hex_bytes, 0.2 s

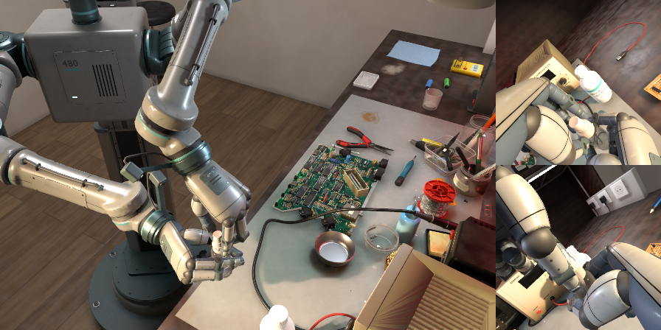R -20 582 440, 97 22 4, 4 1 -100, 0, tips 16 41 119, 23 58 122, 8 50 120, -8 29 63, -18 31 56. L -45 540 443, 0 100 -1, -80 0 60, 14, tips 10 -32 122, 25 -65 123, 3 -58 122, -8 -28 65, -17 -31 56. Camera 694, 0 65 76, 100 0 0

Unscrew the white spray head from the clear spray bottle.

800800800800800800FFF7ED7F780B800800800800800800800800800800800800800800800800800800AFC82387C80680378E80280277380F80D7F484880380D84A
